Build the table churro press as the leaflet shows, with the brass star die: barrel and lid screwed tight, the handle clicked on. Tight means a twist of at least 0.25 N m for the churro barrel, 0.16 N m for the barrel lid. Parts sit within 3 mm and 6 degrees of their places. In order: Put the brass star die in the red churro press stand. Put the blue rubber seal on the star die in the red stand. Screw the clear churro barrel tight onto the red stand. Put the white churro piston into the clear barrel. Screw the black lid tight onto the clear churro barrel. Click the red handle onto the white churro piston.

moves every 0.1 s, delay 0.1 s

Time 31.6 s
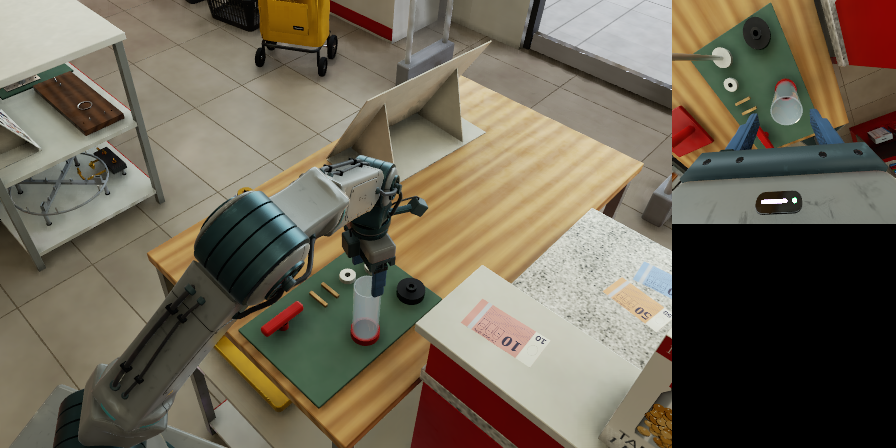C545 R513720427500600500538500408072e477622357

hold
hold
hold
R500508500499500500500
R500516501
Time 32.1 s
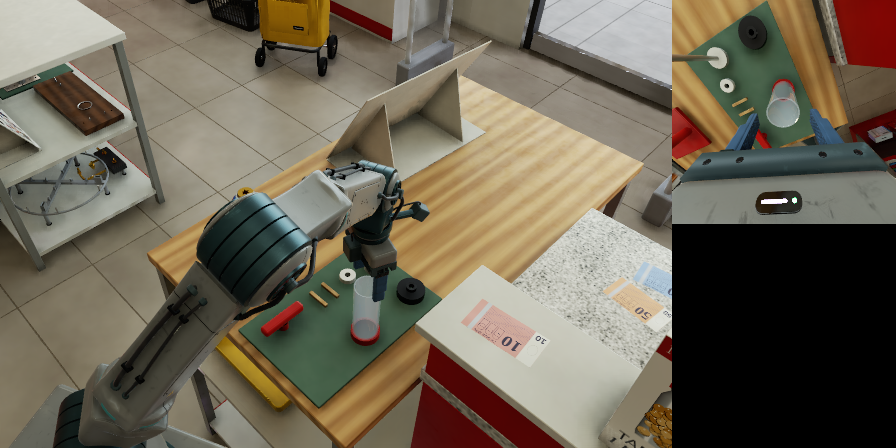C545 R514721426500600500538500407072e477622357

R500522501
R500521501
R499517500
R499512501
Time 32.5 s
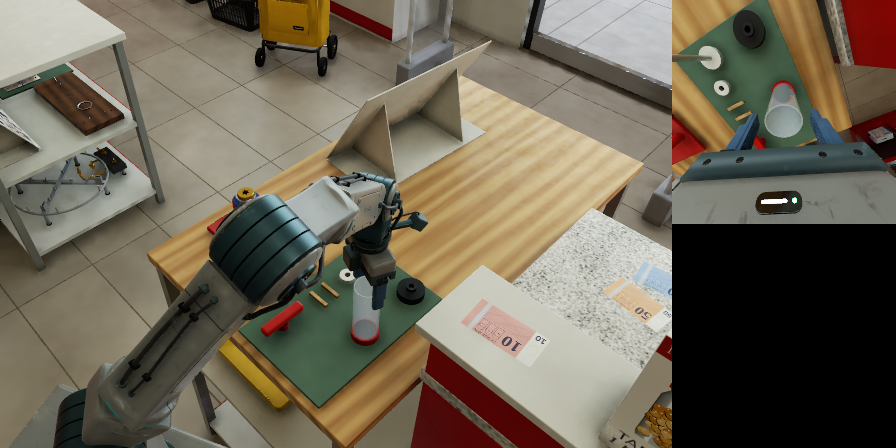C545 R514729426500600499538499407072e480625359

R500507501
hold
R500500500
R500499500500500500460
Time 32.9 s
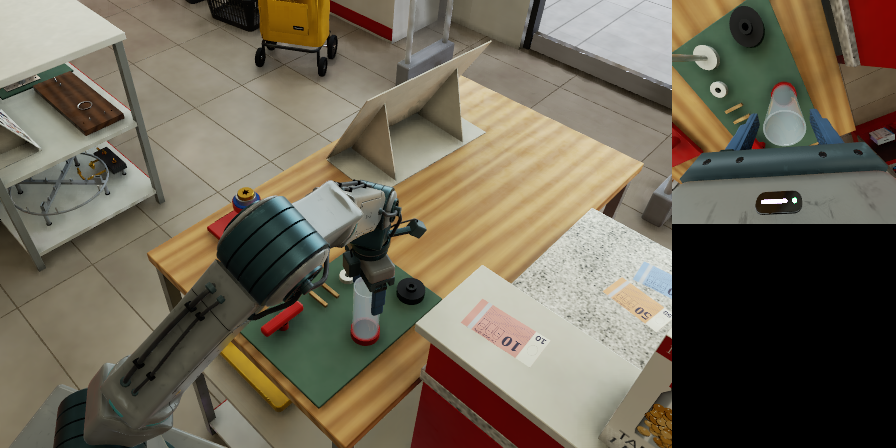C545 R513732427500600499538499407072e481627360

R500499500500500500460
R500500500500500500460
R500500500500500500490
R500500500500500500490
